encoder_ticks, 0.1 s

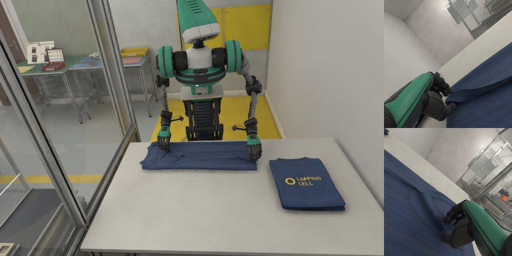R joints -51 11 0 127 -21 -22 34, 279 -243 32, 32 -2 -95, 94 -10 32, 25, tips 15 27 125, 21 67 125, 4 67 125, -13 67 121, -27 69 110. L joints -20 29 -10 106 -12 -19 39, 437 249 30, 45 -3 -89, -89 8 -45, 24, tips 15 -27 124, 21 -67 125, 4 -67 125, -13 -67 122, -27 -69 109. Torso joints 372. Base. Camera 1578 -23 977, -85 -4 -53, 1 100 -8
1472,2169,2047,3496,1804,1797,2434,25,15,27,125,21,67,125,4,67,125,-13,67,121,-27,69,110,1822,2380,1934,3258,1909,1832,2486,24,15,-27,124,21,-67,125,4,-67,125,-13,-67,122,-27,-69,109,372,0,0,2048

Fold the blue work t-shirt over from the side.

1470,2196,2039,3515,1831,1743,2429,28,15,25,124,21,67,125,4,67,125,-13,69,121,-27,71,110,1826,2417,1917,3279,1949,1782,2487,26,15,-26,124,21,-67,125,4,-67,126,-13,-69,122,-27,-71,109,372,0,0,2048
